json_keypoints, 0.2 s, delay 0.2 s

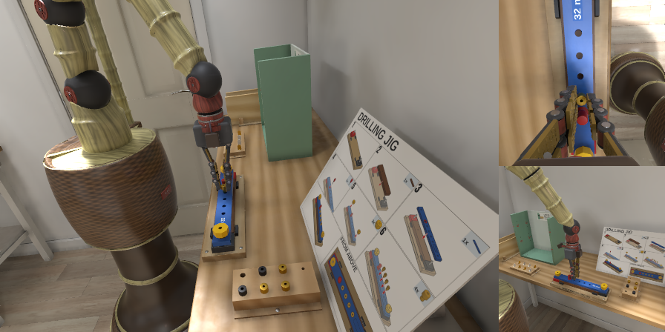R 480 -109 85, -2 1 -100, -96 -29 1, 14. Base. Camera 777 -727 488, -29 83 -47, 96 26 -12
{"arm": {"points": [481.5, -110.2, 204.8, 495.7, -104.4, 84.6, 463.6, -114.2, 85.0]}, "base": [0.0, 0.0, 0.000]}

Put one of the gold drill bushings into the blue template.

{"arm": {"points": [480.8, -108.5, 199.2, 493.0, -104.8, 79.0, 466.3, -113.0, 79.3]}, "base": [-0.1, 0.0, 0.000]}
